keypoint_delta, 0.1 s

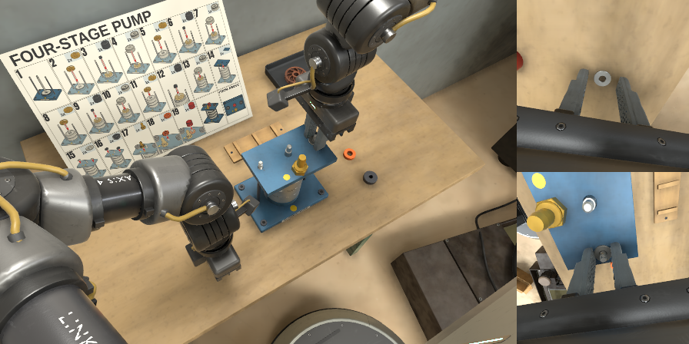R 120 565 393, 0 100 0, -50 0 86, 21. L -59 720 209, 0 100 0, 51 0 -86, 36. Camera 739, 2 87 49, 100 -3 0

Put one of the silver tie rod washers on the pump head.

R500500500495501510505501491 L500504500
